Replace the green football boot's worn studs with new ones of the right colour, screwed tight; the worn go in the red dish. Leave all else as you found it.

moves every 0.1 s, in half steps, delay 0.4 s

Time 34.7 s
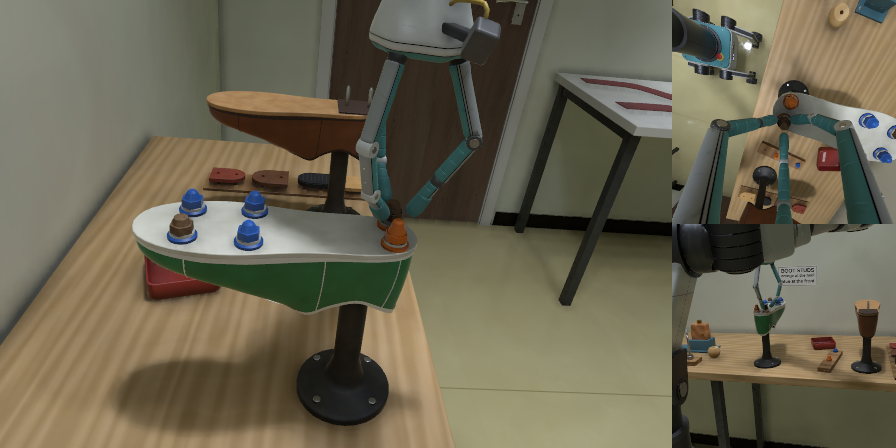C530 R520557362500600500404500527024t500482700i516509700m484509699e558485442

R502496499501640502500e503490500
R503498498500640500500
R503496498500640500500
R503498498500638500500e506488505
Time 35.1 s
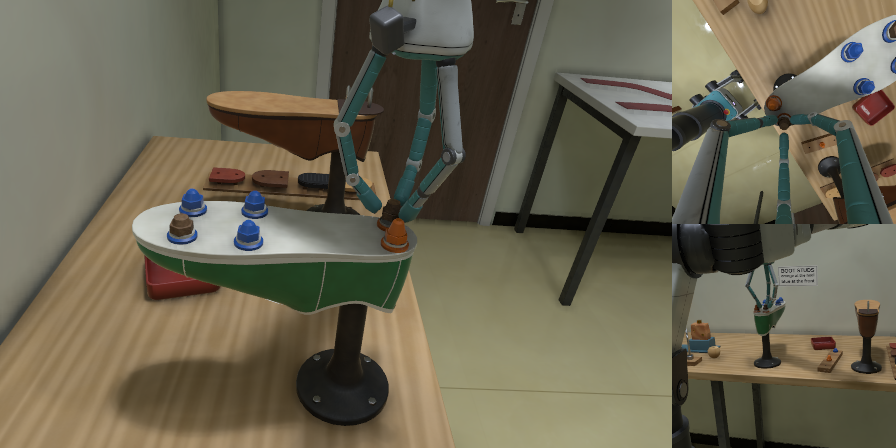C530 R520557362501600500455500589024t500482700i516509700m484509699e559483442

R502498499500638500500
R503498498500638500500
R503496498501640502500e504484499
R503498498501640502500
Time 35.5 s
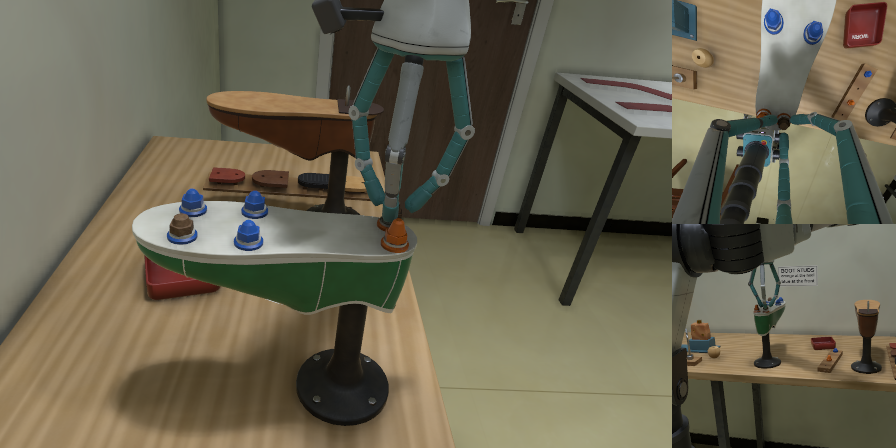C530 R520557362500600500536500593024t500482700i516509700m484509699e559482442

R503498498500640500500t500504500i497499500m502499500
R502498499500638500500t500506500i495498500m504497500
R502498499500630500500t500506500i495497500e504486499
R502498499500592500500t500505500i495497500m504497500
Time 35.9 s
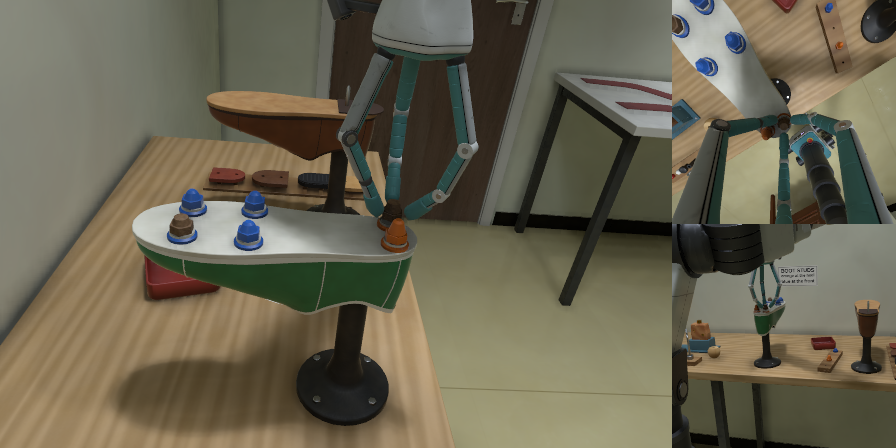C530 R520557363500600500596500527024t500482700i516509700m484509699e560478441

R503496498500550500500t500501500m504498500
R503498498t500502499i498499499m501500500
R503498498500496500500t500508497i491496496m507496497
R503498498500454500500t500513495i485493494m513492494
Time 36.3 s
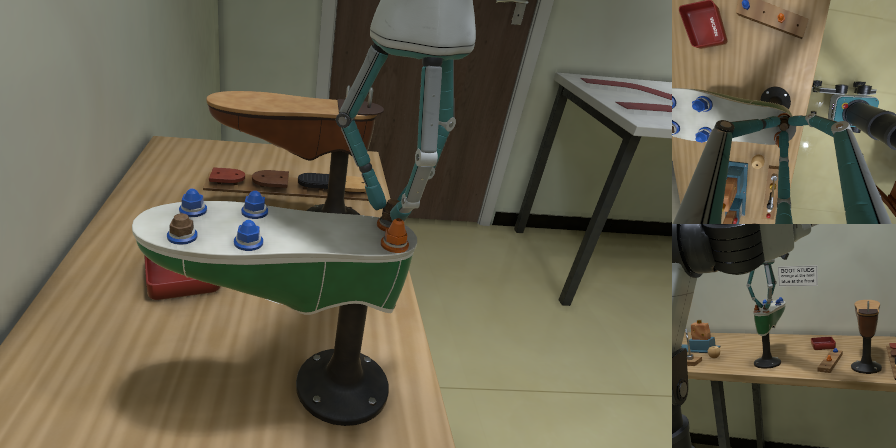C530 R520557363500600500586500450014t500487700i512507700m487507699e560475441

R503498498500408500500t500513495i484492494m514492494
R503498498500376500500
R503498498500364500500t500513495i485490493m517493493e499514506
R503498498500360500500t500515495i483488492m519492492
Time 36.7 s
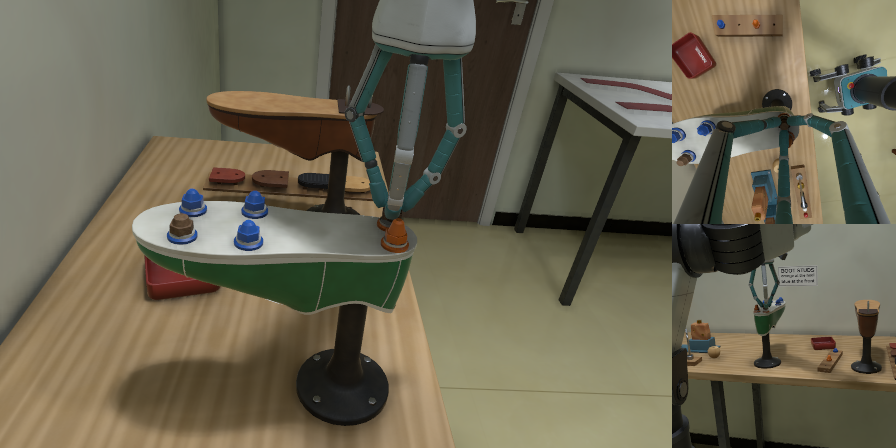C530 R520557363500600500580500441010t500489699i510505699m489506699e560476441

R503498498501360502500t500516494i481487491m521491491
R503498498501360502500
R503498498500362500500m521491491
R503498498500362500500t500514495i484489493m518493493e499516506
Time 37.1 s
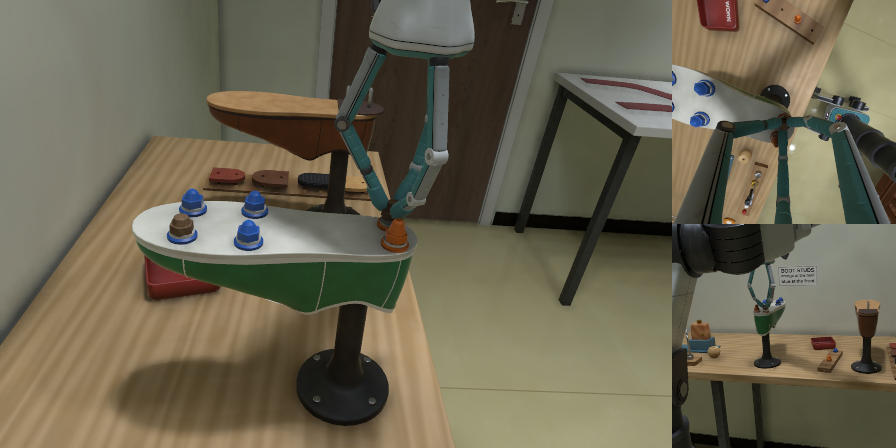C530 R520557363500600500600500496009t500490699i509506699m489504699e560478441

R503498498500362500500t500512496i486490494m516495494
R504498499500360500500t500513496i484488493m519493493
R504498499500360500500t500512496i486489494m517494494e501514509
R503498500500360500500m516494494
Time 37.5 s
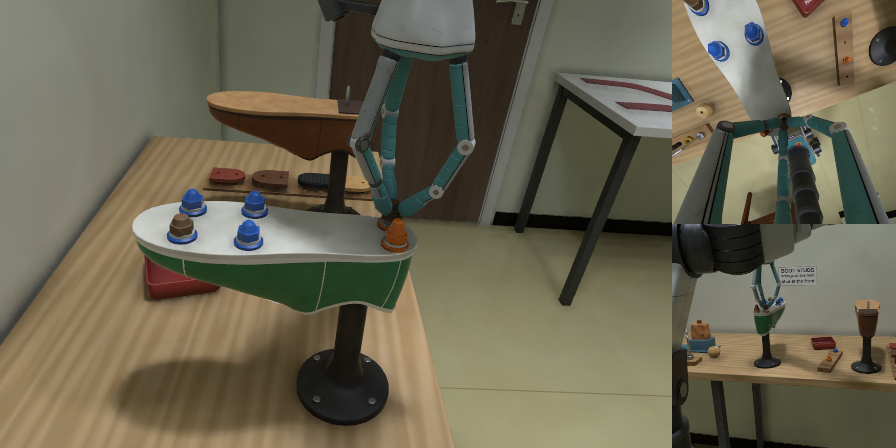C530 R520557362500600500563500578009t500490699i509506699m489505699e559481442

R502498499500362500500t500514495i483489493m518493493
R502498499500362500500t500512496i485490494m516494494
R502498499500362500500t500514495i483489492m518493492e500510503
R502498499500360500500t500515494i482487491m520492491
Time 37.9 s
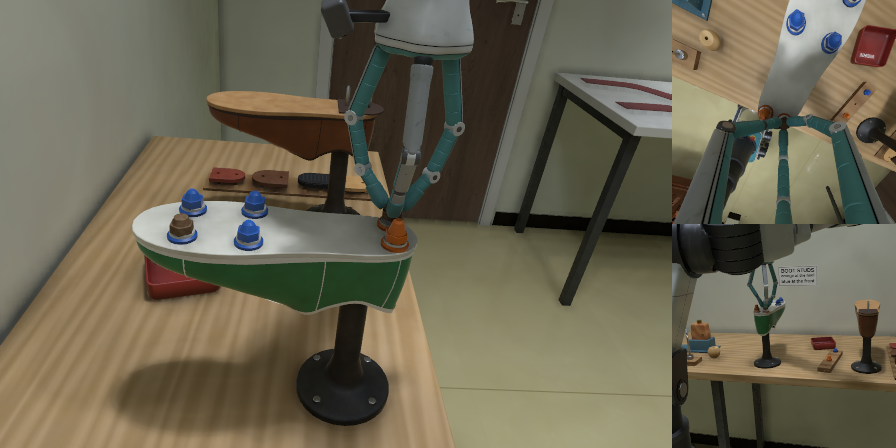C530 R520557362500600500495500600009t500490699i510505699m490505699e559483442

R502498499500360500500t500516494i480487491m521491491
R502496499500360500500
R502494499500360500500
R502494499500360500500e501510504
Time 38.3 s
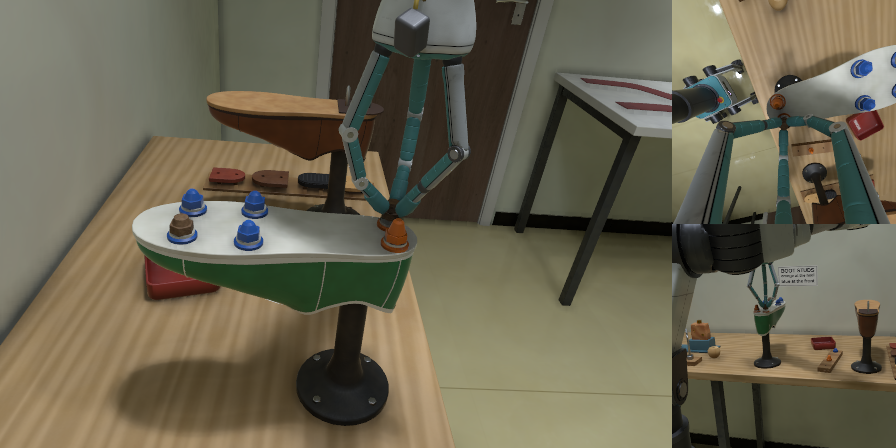C530 R520557362500600500423500564009t500490699i510505699m490505699e559485442

R502492499500366500500i478489490m519489491
R502492496500398500500
R502492496500438500500
R503492498500472500500t500514495i477489489m518487491
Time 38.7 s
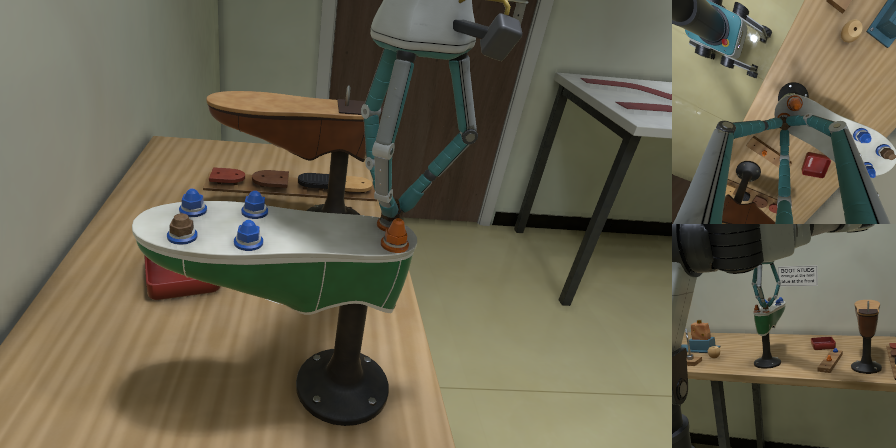C530 R520557363500600500401500486009t500491699i511504700m491507699e558487443

R502490499t500509498i483493493m512491495
hold
Rt500509497i483493493
R503496498
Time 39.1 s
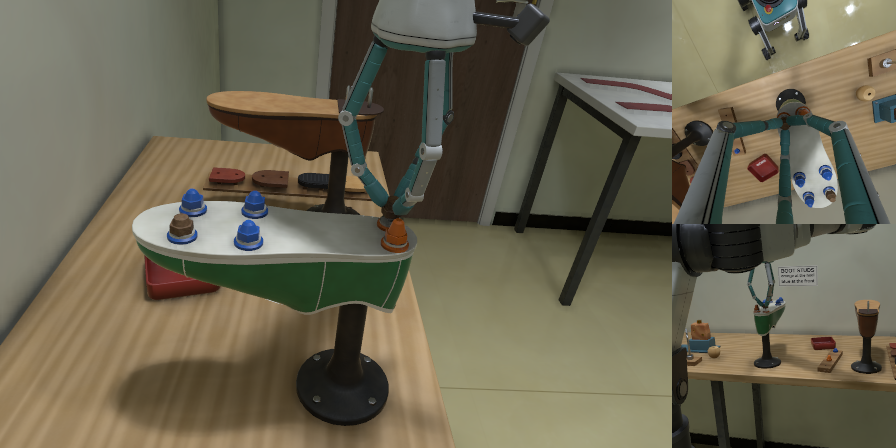C530 R520556362500600500431500428008t500491698i511504700m492507699e558488442

hold
hold
R498488501
R492480506501500502500
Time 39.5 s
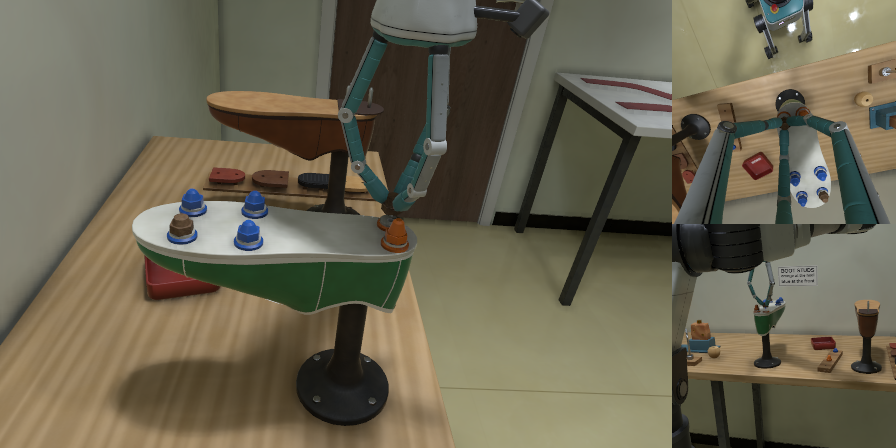C530 R520555363500600500433500426009t500490699i510505700m490506699e558487443

R475478516501506504500
R457486529501510509500
R435502543501518514500e513498518
R419518555500522517500
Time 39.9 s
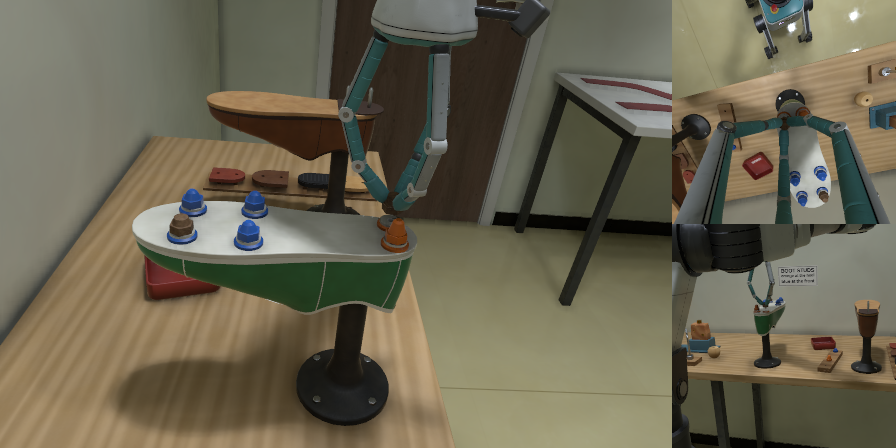C530 R520554363500600500433500426009t500491699i510506700m490506699e558487443

R409532562500526520500
R404540565498526521500
R402550566499528523500
R404556565499528523500
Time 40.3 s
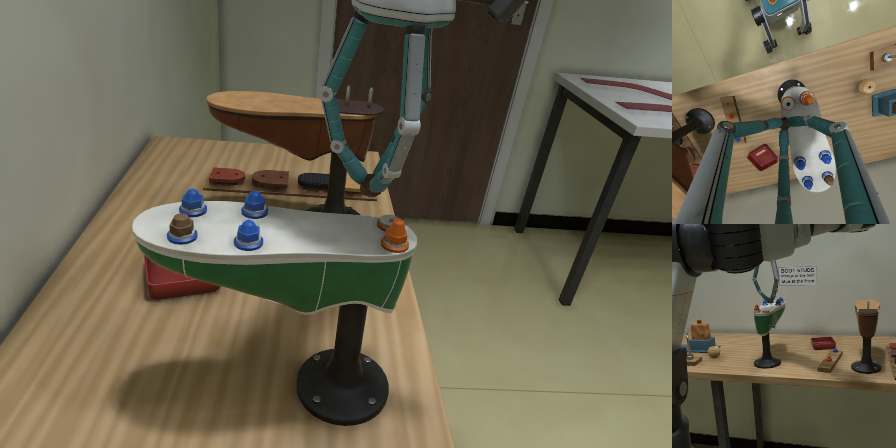C530 R511553368495600500428496431009t500491699i510506700m490506699e560486445

R406560564497528522500t500511497i482490492m516491493
R406562561495526524500t500512496i480489491m518490492
R407564563495526524500t500514495i478488490m520489491
R409566559495526524500
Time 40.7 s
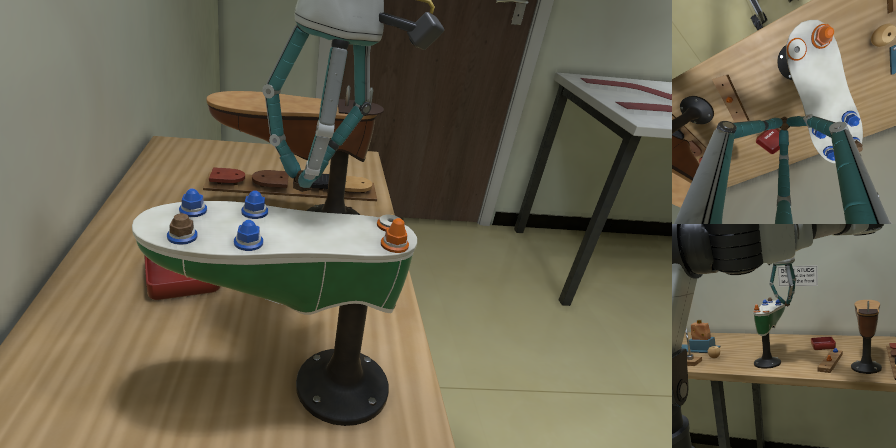C530 R493560380483599501419487443009t500491699i510506700m490506699e561490448

R413570557492526523500
R417572553492526523500i478487489e496536498
R428568548493522520500
R438562538494520519500
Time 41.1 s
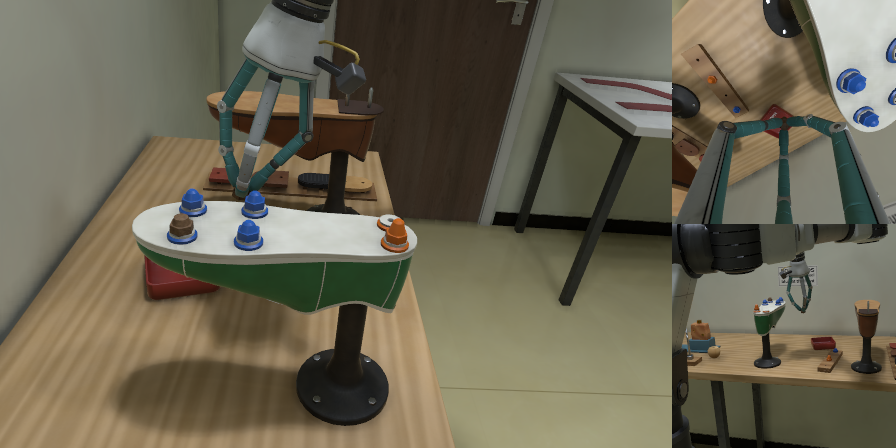C530 R475572391471596502413475458008t500491699i510506700m490505699e562496450

R456554525495516516500
R470546517497512512500t500508497i484491493m514493494
R486528508
R495512504498502504500
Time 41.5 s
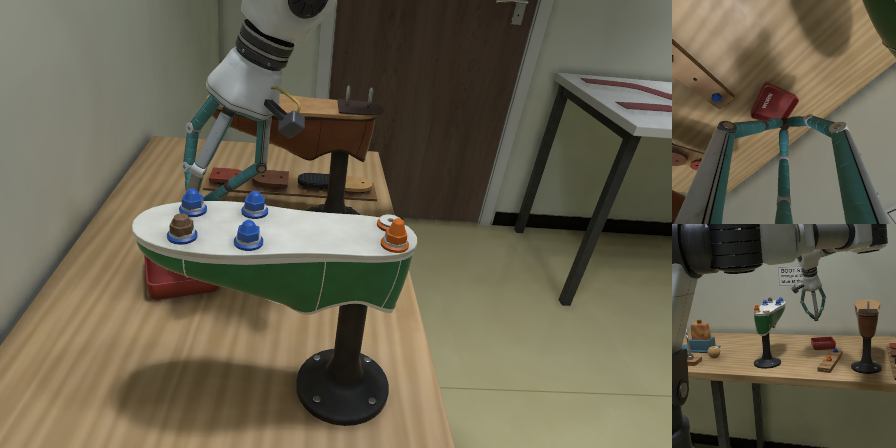C530 R462583400461592503411464471008t500491699i510506700m490505699e561501449

R500500497t500509497m514494494
hold
hold
R498512494
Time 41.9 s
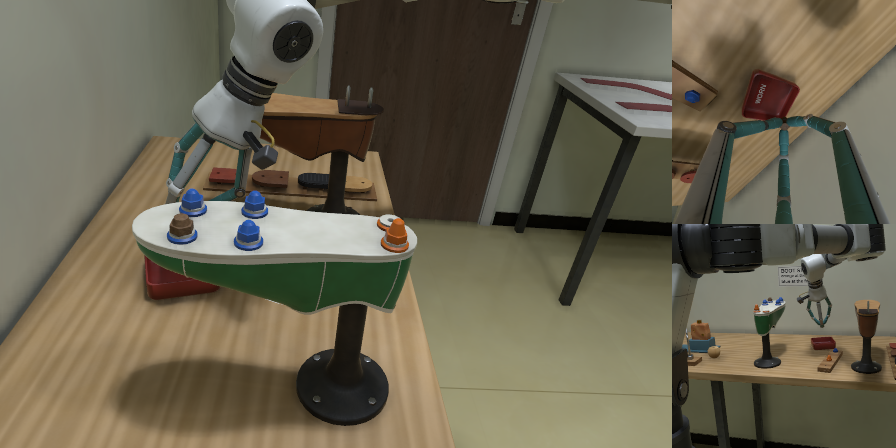C530 R455592404455589504412457479009t500490699i510506700m490505699e560505448

R494530492
R492550489
R489560488
R491560487
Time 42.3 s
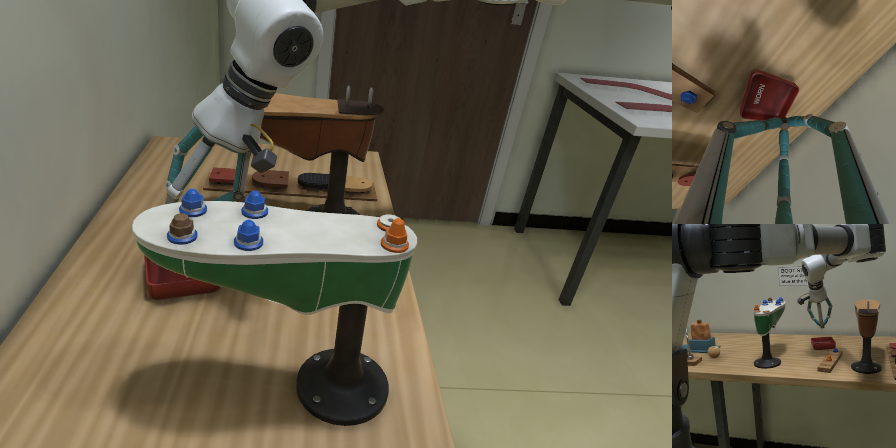C530 R454592404454589503413456479009t500490699i510506700m490506699e561506448

R491556491
R495546494
R498538494
R500526497
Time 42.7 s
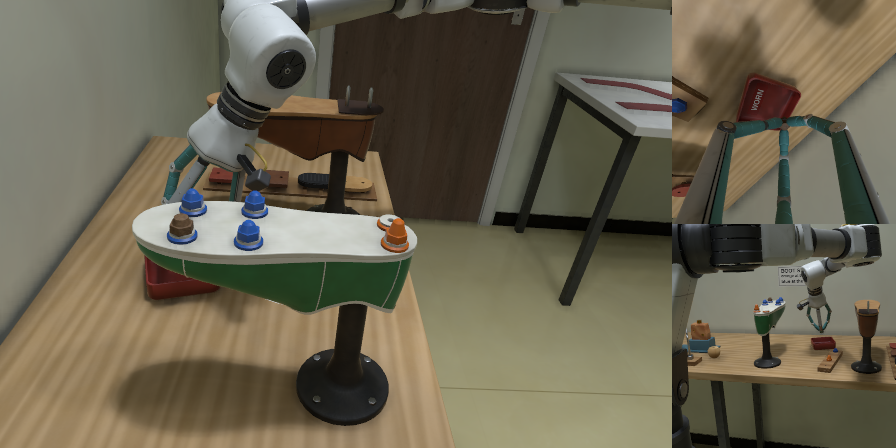C530 R452599402455589503413456479009t500490699i510506700m490506699e559509445

R500518497
R500508497
Rt500507498i488493495m511495496
R503498498t500502500i496498499m504498499
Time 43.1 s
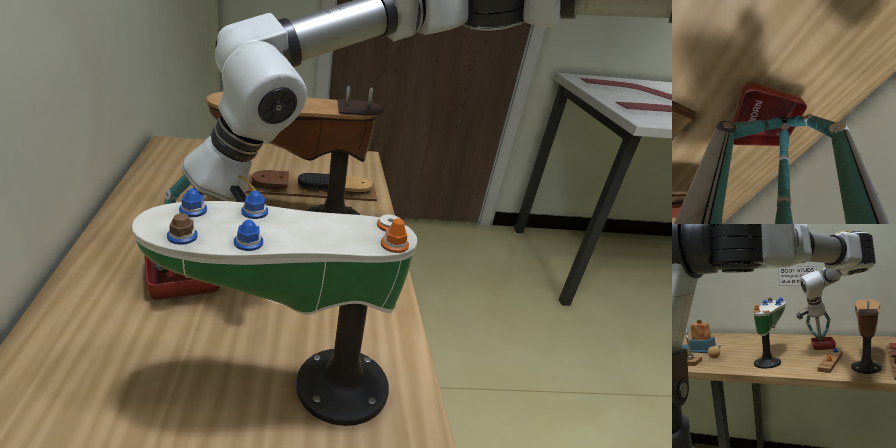C530 R451609401455589503413456479009t500490699i510506700m490506699e557515442

Rt500499500i501500500m499500500
Rt500499500i501501500m499501500
Rt500498500i501501500m499501500
Rt500498500i502501500m498501500
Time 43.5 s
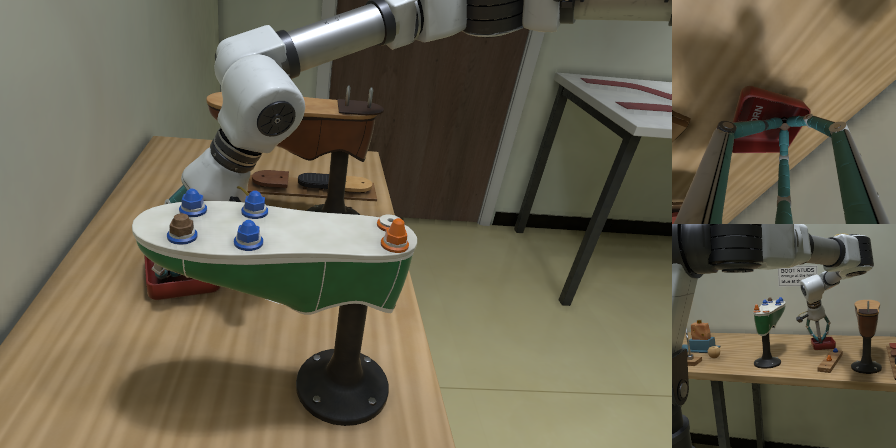C530 R451611401454589503413456479009t500490699i510506700m490506699e556515441

Rt500494500i505503500m495503500
Rt500493500m494503500
Rm496502500
hold
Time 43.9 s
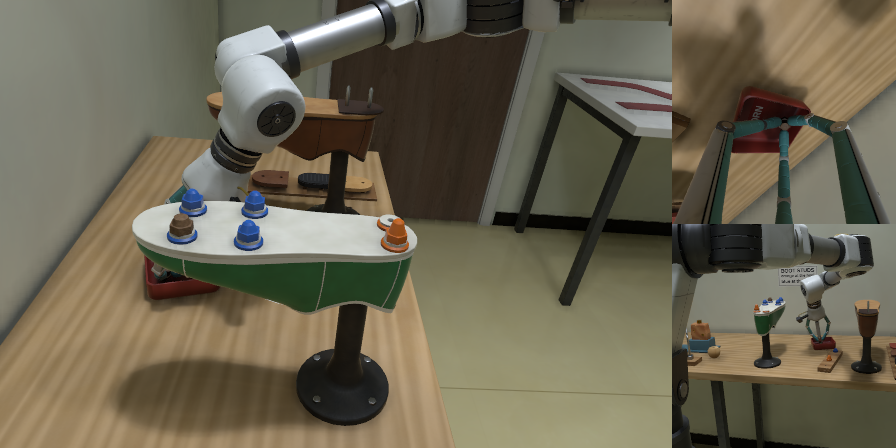C530 R451612401454589503413456479013t500488700i512506700m488507699e556515441

Rt500499500
hold
hold
R506482498
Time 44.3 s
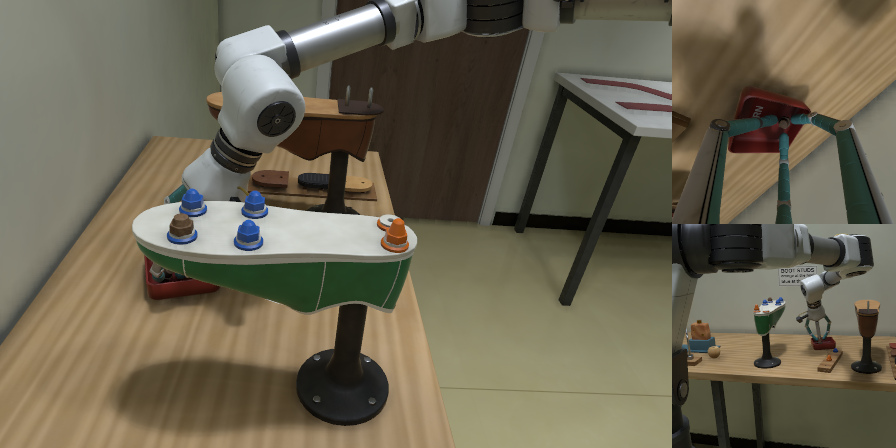C530 R451611401454589503413456479026t500481700i517509700m483510699e556515441

R509468499
R513446498
R519436499502500499500
R543440508499502491500
R569454519498502484500
R595470532497502475500
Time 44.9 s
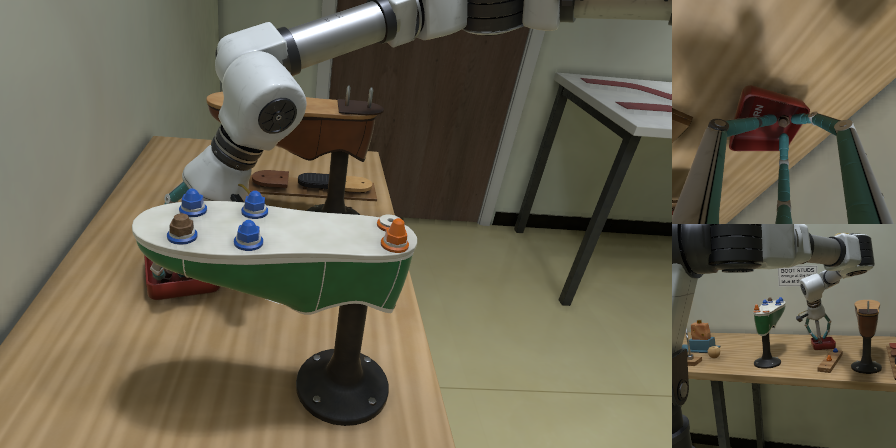C530 R451609401454589503413456479026t500480700i517509700m483510699e557513443

R610480539496502471500e542480554
R617486541496504468500
R620492541496504468500
R618494543498502470500
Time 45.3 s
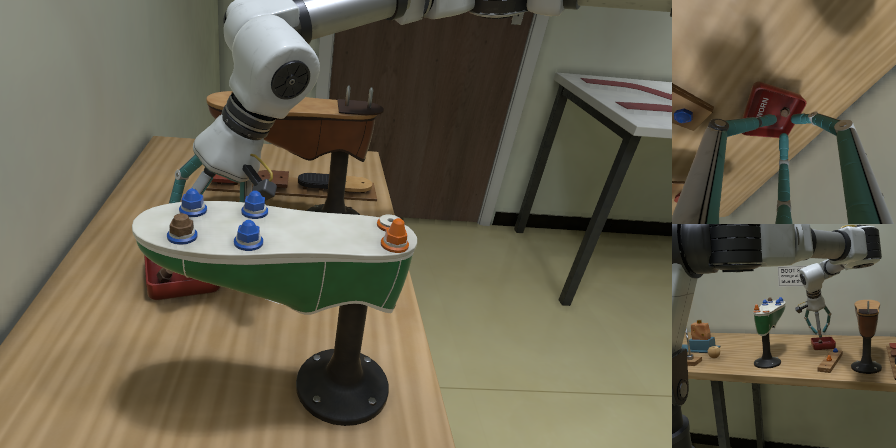C530 R457600402458591503411459480027t500480700i517509700m483510699e560509447

R615498542498502470500
R607498538499502471500
R595498532498502474500
R579500527499502478500
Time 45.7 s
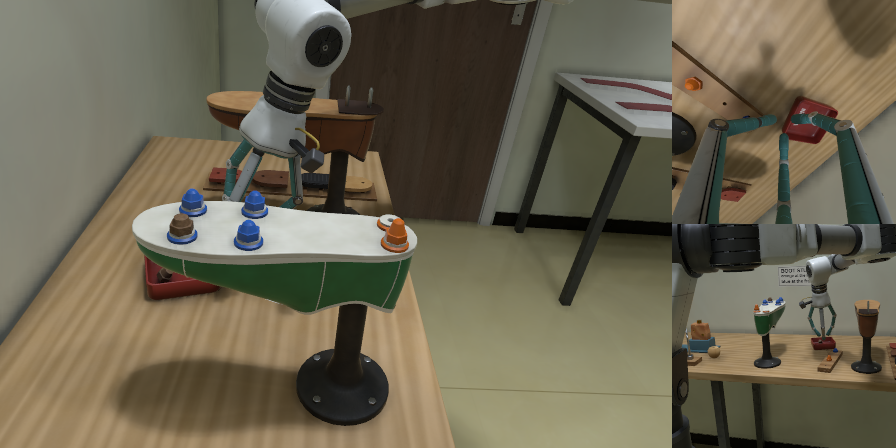C530 R480598410476597502404477482027t500480700i517509700m483510699e570506459

R564500523499502481500
R546500516498502487500
R533498511499502491500
R518496504499500496500
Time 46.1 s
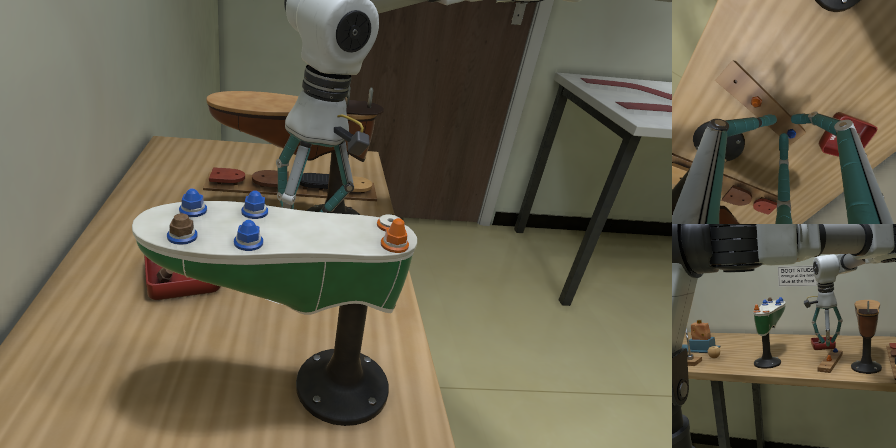C530 R497598416490600501402490483027t500480700i517509700m483510699e576506465

R510496500
hold
hold
hold
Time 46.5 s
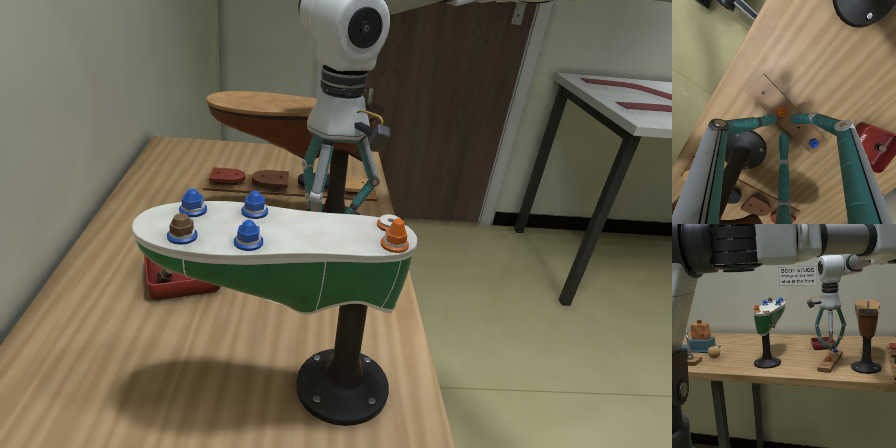C530 R507599420499600500401499485027t500480700i517509700m483510699e581506468

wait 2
R504510495
R504522492
R503532490502500499500
R501532492
R502530493
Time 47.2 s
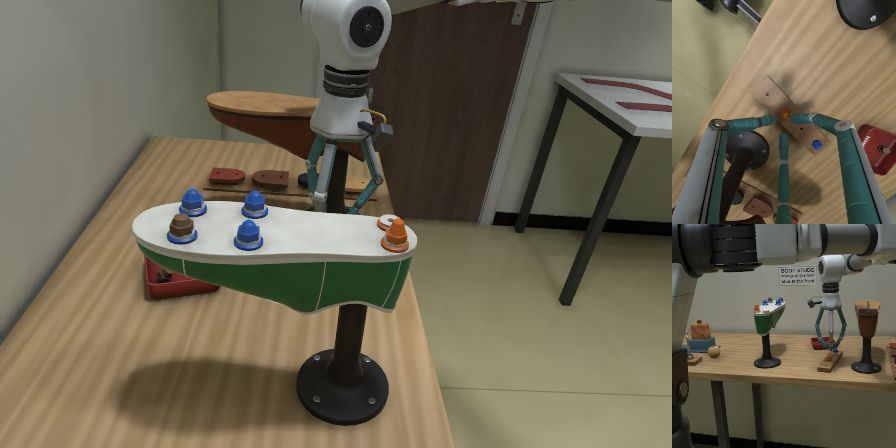C530 R508599420500600500401500484027t500480700i517509700m483510699e581506468

R502526496
R503518498e495500496
R503514498e495498496
Re500498500
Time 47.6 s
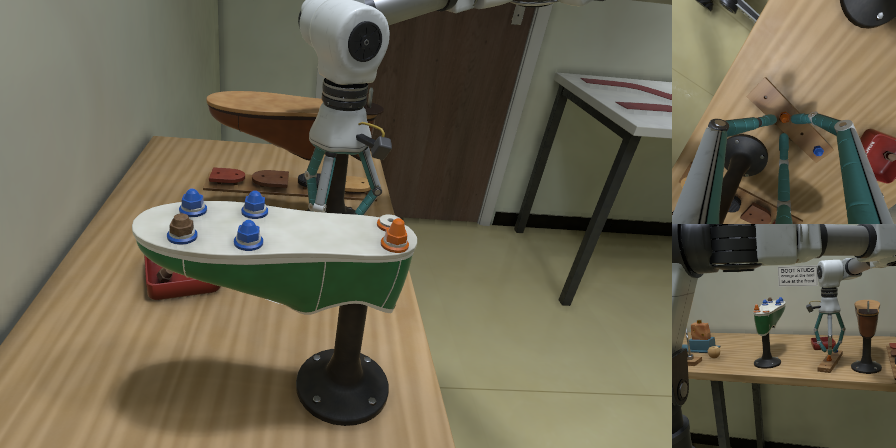C530 R508604419501600500401501484027t500480700i517509700m483510699e579508467

hold
R502498499
Rt500503500i496498500m502499501
Rt500509500i494497500m507496501
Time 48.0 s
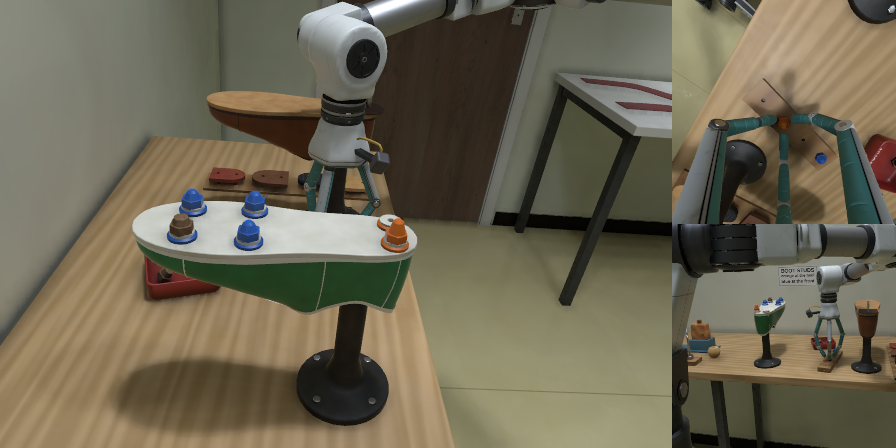C530 R508608419501600500401501484027t500480700i517509700m483510699e578508466

Rt500506500m509495500
Rt500505500i494497500m506497500
Rt500503499i496498498m503498498
Rt500508497i490494496m509495496
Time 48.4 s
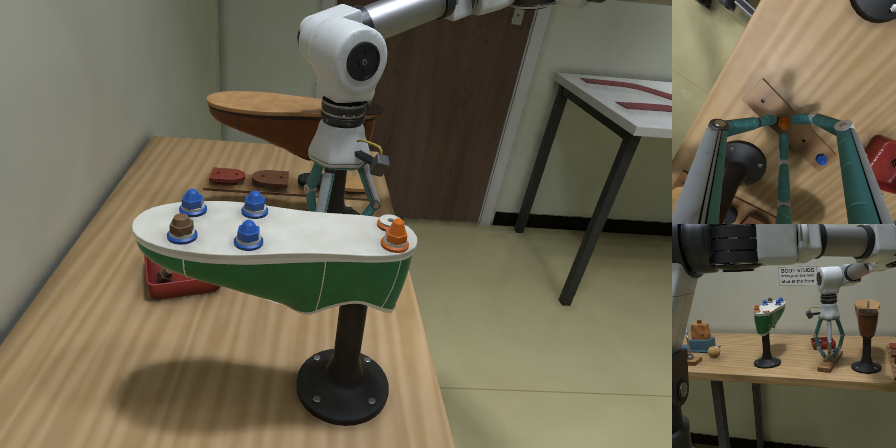C530 R508608419500600500401500484026t500481700i516509700m483510699e578508466

Rt500513495i483490493m516491493
Rt500514495i482489492m518490492
hold
Rt500510497i486492494m513493495
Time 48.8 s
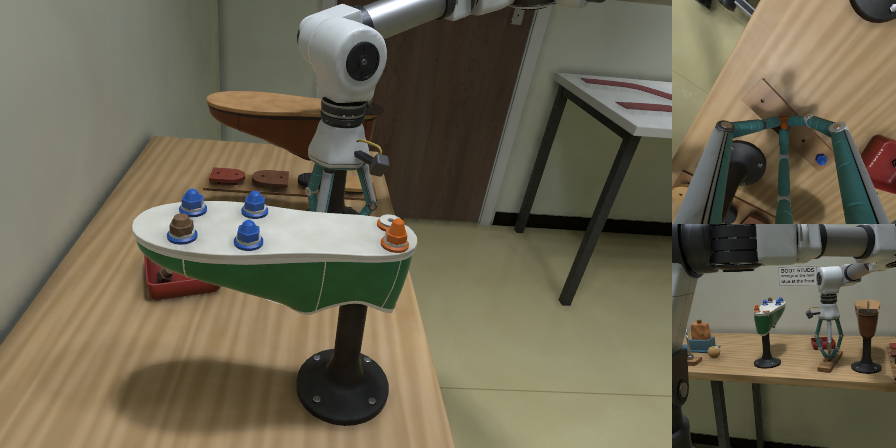C530 R508608419500600500401500484010t500488699i510506700m490505699e578508466

hold
hold
R503488498
R502474496
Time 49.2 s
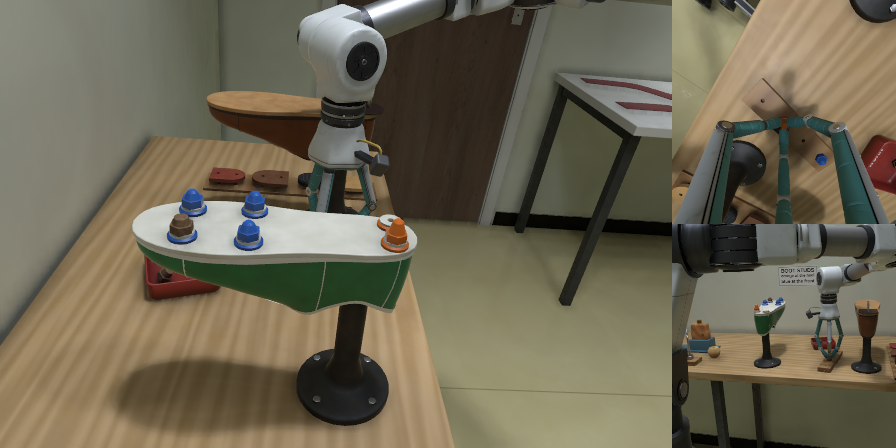C530 R508608419500600500401500484007t500490698i509505699m492504699e578508466

R502454493
R505438489500496500500
R506420481500494500500
R509404471500490500500
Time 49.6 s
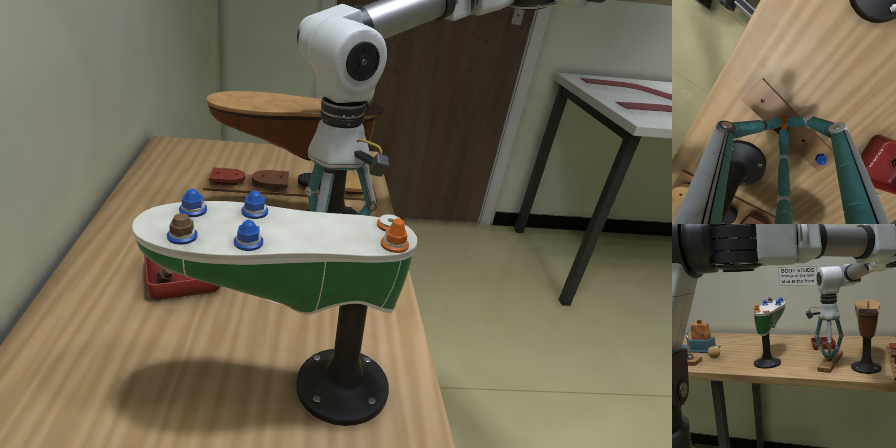C530 R508608419500600500401500484007t500490699i509506699m491505699e578508466

R511394457500490500500i487491494m514494494
R514390445500488500500
R518392433502488499500
R518396423502488499500e472466476
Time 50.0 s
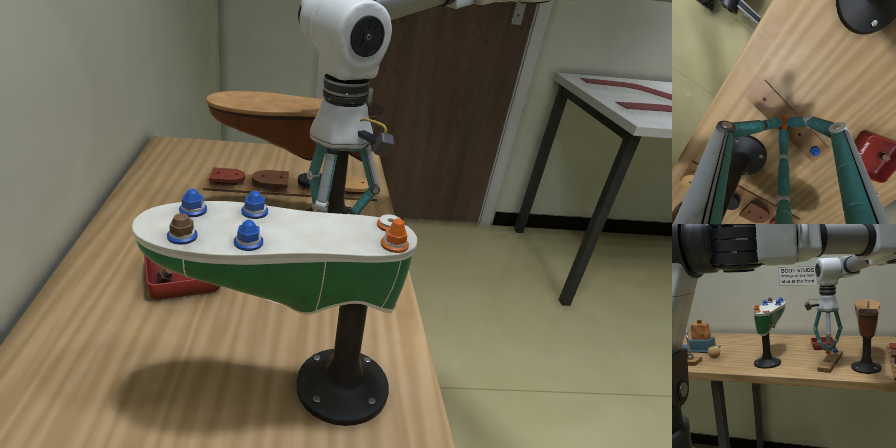C530 R508599417500600500402500483007t500490699i509506699m491505699e579505467

R521404413502488499500e470464472
R522410407500488500500e465464466
R522418402500486500500e460466460
R524422398500488500500
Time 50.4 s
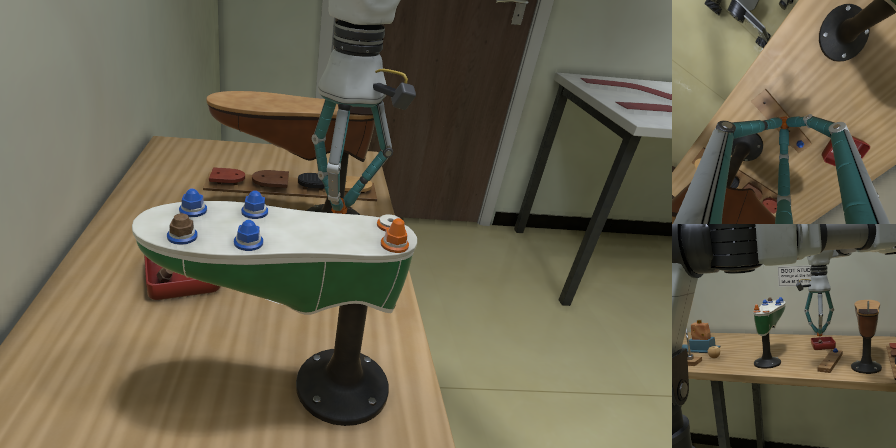C530 R510581409500600500403500476007t500490699i509505699m492505699e578500466

R525430395500488500500
R525436395500488500500
R522446402500488500500
R521456410499490498500
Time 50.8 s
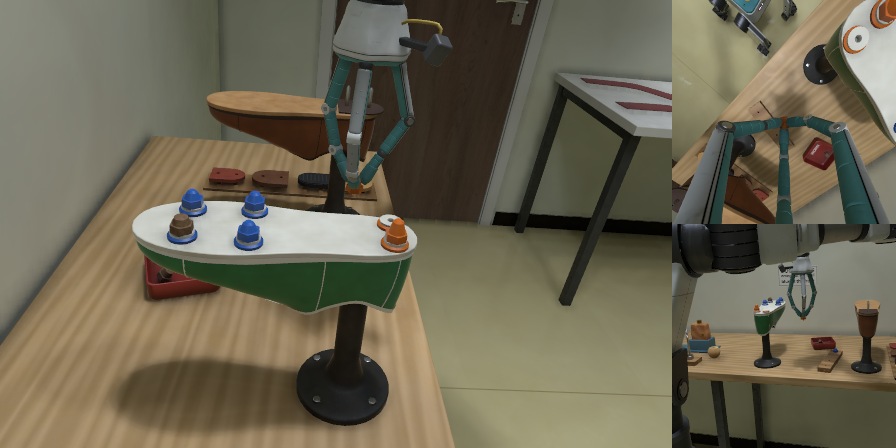C530 R513565394500600500405500469007t500490699i509505699m492505699e572494460

R518470423499492498500
R516480437499494498500
R513492453
R510500470500498500500e491496484
